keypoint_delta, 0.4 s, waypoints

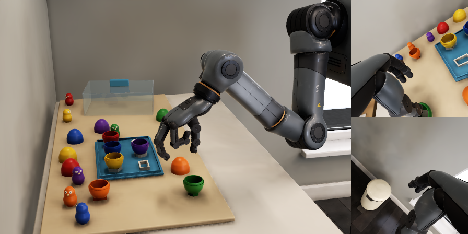R 608 396 1736, 0 100 0, -36 0 93, 96, tips 17 -13 122, 29 106 123, 6 107 125, -18 107 121. L 6 444 990, 0 100 0, 92 0 39, 57, tips 17 -10 124, 27 -83 125, 6 -83 125, -13 -40 66. Base. Camera 1386, 0 34 94, 100 1 0

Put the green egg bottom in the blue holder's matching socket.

R500500500t500500500i500500500r500500500 L554504453491500508509500492t500500500i500500500m500500500r500500500 B500500500
